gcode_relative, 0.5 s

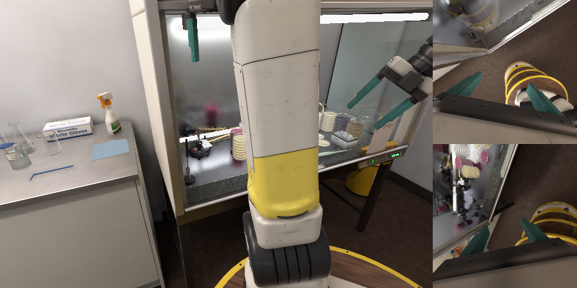R 498 12 439, 2 53 -85, -7 -85 -53, 78. L 341 383 595, 0 0 -100, 0 -100 0, 110. Camera -197 146 671, 80 37 -48, 40 -91 -2

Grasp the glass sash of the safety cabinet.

T1 G91 G1 X68.0 Y8.3 Z-96.9 A13.8 B-2.1 C-5.8 S67.8
